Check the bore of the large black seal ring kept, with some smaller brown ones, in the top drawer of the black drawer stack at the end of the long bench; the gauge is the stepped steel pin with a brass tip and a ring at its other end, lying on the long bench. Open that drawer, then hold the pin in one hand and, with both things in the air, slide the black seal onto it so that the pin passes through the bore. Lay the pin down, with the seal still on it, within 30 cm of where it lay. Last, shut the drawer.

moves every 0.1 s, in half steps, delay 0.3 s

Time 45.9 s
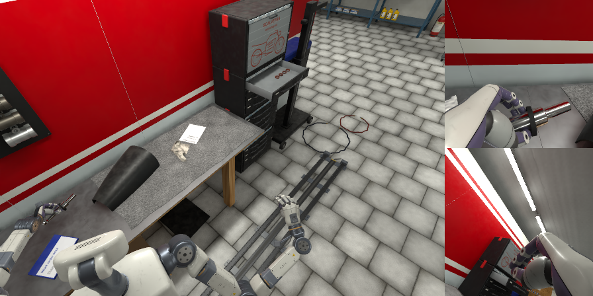C546 R556738398477525594495403525000t515542623i524549625m507549625r490540563l479539557e506774306 L250782419533579552584501446027t515477624i524435626m506435625r490457556l478458551e274730300

R569512491503520499500 L493564501
R529504496 L498552499
Re498504508 L500538500
L499528497
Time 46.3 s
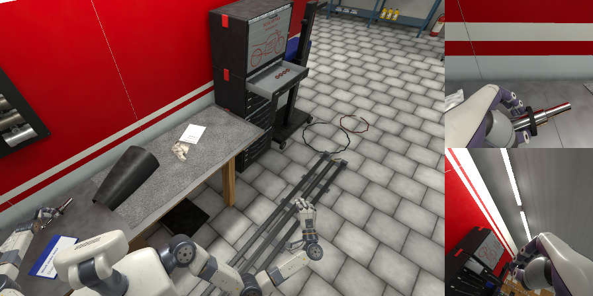C546 R578742396496521598499402521000t515541624i523550625m506550625r490541560l479540555e511772312 L241795420529581551587499451027t515477624i524435626m506435625r490457556l478458551e277736307

L500512500
hold
hold
hold
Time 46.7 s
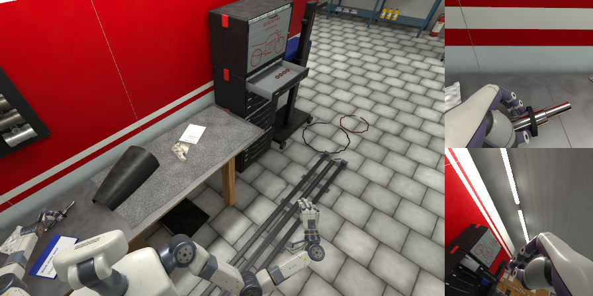C546 R580742396498521598500402521000t515541624i523550625m506550625r490541560l479541554e511772314 L241802419529581551587500452027t515477624i524435626m506435625r490457556l478458551e279741309

R500500500 L500500500t503483496i498511497m500506498
Lt501494499i499504499m500502499
Lt500501500i500499500m500499500
Lt500503500i500497500m500497500
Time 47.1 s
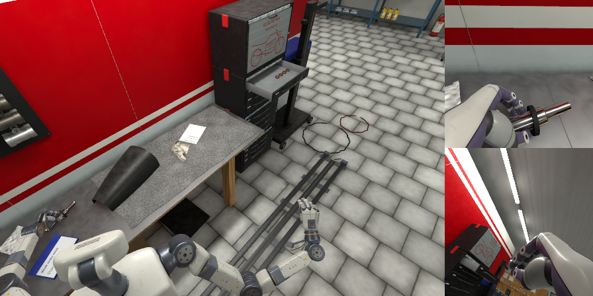C546 R580742396498522598500402522000t515541624i523550625m506550625r490541560l479541554e511772314 L241802419529581551587500452027t515477624i524435626m506435625r490457556l478458551e280741309

Lt500504500i500495500m500495500
L500500500t500514500i500484500m500483500r500502504l501502502
Lt500511500m500486500r500501503l501503503
Lt500505500r500502506l500502505
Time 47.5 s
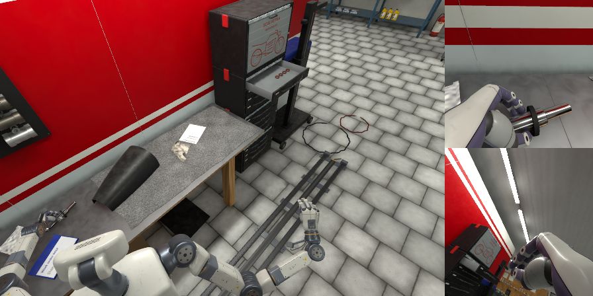C546 R580742396498521598500402521000t515541624i523550625m506550625r490541560l479541554e511772314 L241802420529581552587500452033t515480625i523433626m506432625r490457556l478458551e280741309

Lt500499500r500500504
Lr500500504l500500502
L500498500r500500502l501500502
L500484500r500500502
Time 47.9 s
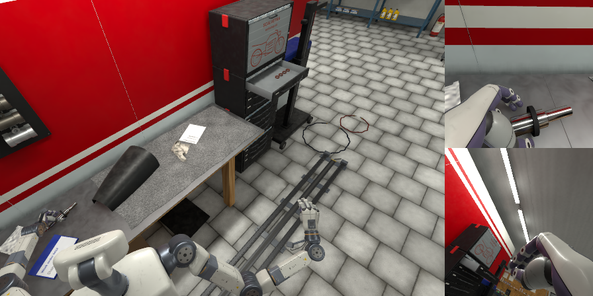C546 R580742396498521598500402521000t515541624i523550625m506550625r490541560l479541554e511772314 L241802420529581552587500452058t515490625i523418626m506418625r490459561l478461555e280741309

L500464500r500500502l500500502
L500440500l500500502
L500424500r500501501
L500410500r500501501
